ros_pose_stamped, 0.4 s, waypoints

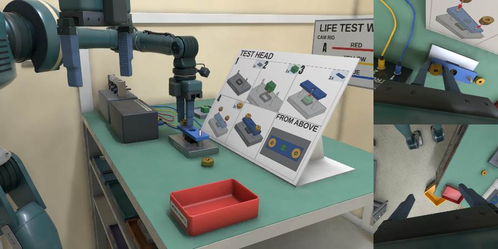R 415 42 1109, 0 0 -100, 0 100 0, 110. L 352 447 920, 0 0 -100, 86 -51 0, 36. Base. Camera 776 -362 1178, -44 85 -29, 89 46 -1
right_pose: {position: {x: 0.4146, y: 0.0420, z: 1.1089}, orientation: {x: 0.001, y: 1.000, z: 0.000, w: 0.001}}
right_gripper: {position: 0.1100}
left_pose: {position: {x: 0.3523, y: 0.4472, z: 0.9195}, orientation: {x: 0.870, y: 0.493, z: 0.000, w: 0.000}}
left_gripper: {position: 0.0362}
base: {forward: 0.0000, left: 0.0000, turn_left: 0.000}

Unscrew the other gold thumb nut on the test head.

right_pose: {position: {x: 0.4145, y: 0.0420, z: 1.1090}, orientation: {x: 0.001, y: 1.000, z: 0.000, w: 0.001}}
left_pose: {position: {x: 0.3525, y: 0.4468, z: 0.9199}, orientation: {x: 0.970, y: 0.243, z: -0.001, w: -0.001}}
left_gripper: {position: 0.0002}
base: {forward: 0.0000, left: 0.0004, turn_left: -0.001}
